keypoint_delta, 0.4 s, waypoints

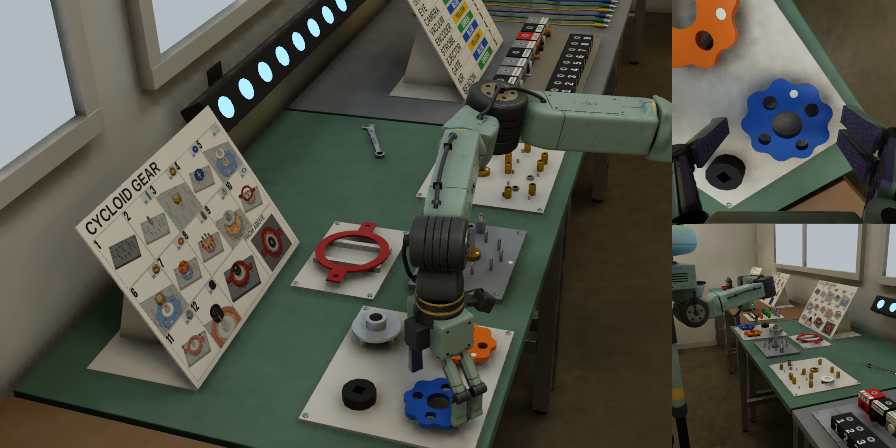R 94 879 993, 0 100 1, 49 0 -87, 111. Base. Camera 912, -3 52 86, 100 6 0

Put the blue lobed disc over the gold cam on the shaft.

R501510498 B500500500
